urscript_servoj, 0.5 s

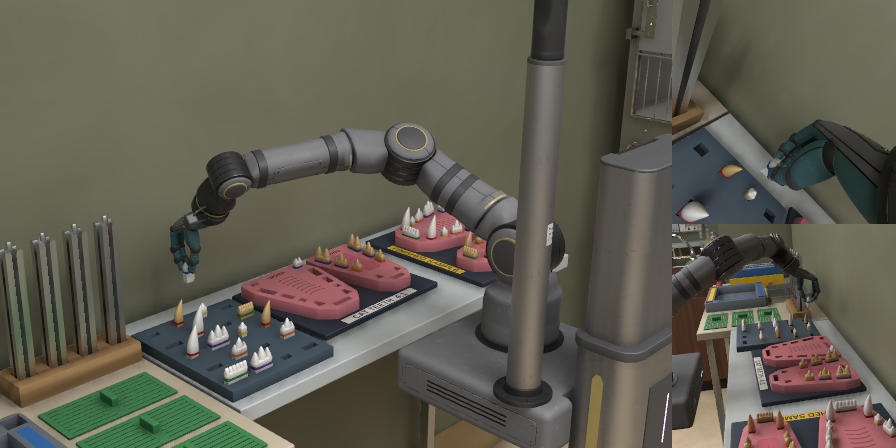R joints -3 59 72 72 -91 72 75, 534 342 924, 1 1 -100, 100 2 1, 8, tips 13 29 105, 18 51 106, 3 50 105. Torso joints 475. Base. Camera -822 1307 1605, 67 -66 -34, -70 -71 0
servoj([-0.0602, 1.0325, 1.2542, 1.2493, -1.5865, 1.2532, 1.3057])
rq_move(229)
set_thumb([0.013, 0.029, 0.105])
set_index([0.018, 0.051, 0.106])
set_middle([0.003, 0.050, 0.105])
set_torso([0.475])
set_base([0.000, 0.000, 0.0000])

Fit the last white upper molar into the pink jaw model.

servoj([0.4707, 0.9525, 1.3553, 1.6957, -1.6023, 1.0507, 1.2845])
rq_move(255)
set_thumb([0.014, 0.037, 0.102])
set_index([0.017, 0.047, 0.104])
set_middle([0.004, 0.047, 0.104])
set_base([0.000, 0.000, -0.0001])
